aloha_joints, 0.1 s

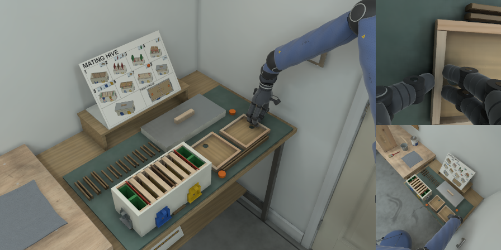R joints 43 133 -112 88 -21 38 47, -98 -1017 39, 16 4 -99, 95 25 17, 6, tips 0 -15 176, 15 14 178, -15 14 178. Torso joints 624. Base. Camera 818 -18 1189, -36 -65 -66, -87 49 -1
[0.745, 2.315, -1.958, 1.541, -0.370, 0.662, 0.826, 0.04, 0.000, -0.015, 0.176, 0.015, 0.014, 0.178, -0.015, 0.014, 0.178, 0.624, 0.000, 0.000, 0.000]

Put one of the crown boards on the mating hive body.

[0.734, 2.315, -1.955, 1.543, -0.365, 0.663, 0.832, 0.00, 0.000, 0.006, 0.166, 0.015, -0.003, 0.170, -0.015, -0.004, 0.170, 0.624, 0.000, 0.000, 0.000]
